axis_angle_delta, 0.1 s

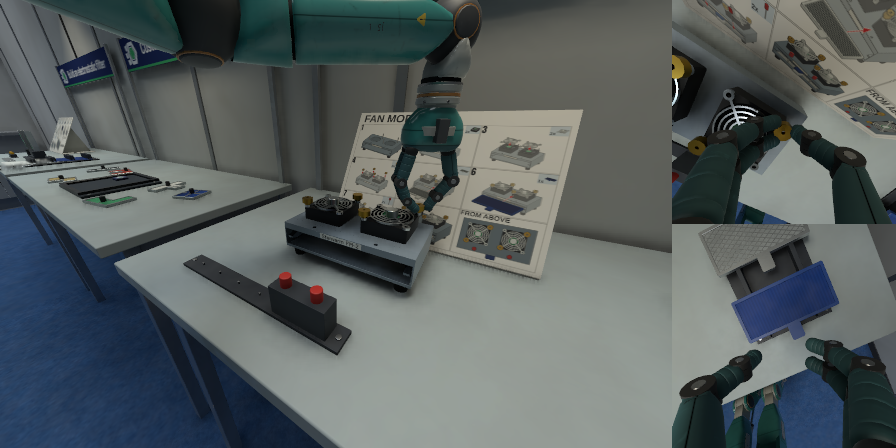R 368 -337 194, 25 -9 -96, -36 -93 -1, 47, tips 0 -33 145, 12 31 146, -12 31 146. L 578 120 119, 1 1 -100, 51 -86 0, 9, tips 0 15 146, 12 -11 146, -12 -11 147. Base. Head 32 25. Camera 186 49 250, 77 48 -42, 53 -85 0

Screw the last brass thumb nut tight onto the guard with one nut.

right position: 0.0 0.0 0.0; gripper: 4.8; thumb: 0.0 0.0 0.0; index: 0.0 0.0 0.0; middle: 0.0 0.0 0.0
left position: -0.1 0.1 0.0; rotation: 0.02 0.01 -1.00 27.5; gripper: 0.0; thumb: 0.0 -1.2 -0.5; index: 0.0 0.7 -0.3; middle: 0.0 0.8 -0.4
base: 0.0 0.0 0.0
head: -0.1 0.0
